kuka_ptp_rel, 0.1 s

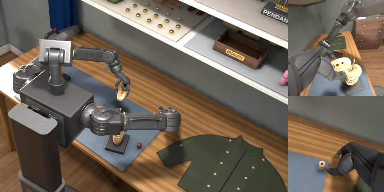R joints 83 53 -127 77 39 -13 103, 604 -346 89, 13 35 -93, 94 -34 0, 25, tips 13 14 104, 13 65 105, 6 37 62, -9 34 56, -18 33 50. L joints 79 16 -77 95 106 -61 9, 399 -125 336, -49 -14 -86, -28 96 0, 24, tips 13 -16 104, 12 -67 105, 5 -38 53, -9 -36 47, -18 -35 43. Torso joints 802. Base. Camera -753 -722 1596, 67 27 -70, 47 -87 11

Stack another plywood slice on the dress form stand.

R: PTP_REL {A1 -0.03, A2 0.03, A3 0.05, A4 0.01, A5 -0.06, A6 -0.01, A7 0.01}
L: PTP_REL {A1 0.00, A2 -0.19, A3 -0.33, A4 1.00, A5 -0.64, A6 0.63, A7 1.19}
L: GRIP(9.4)
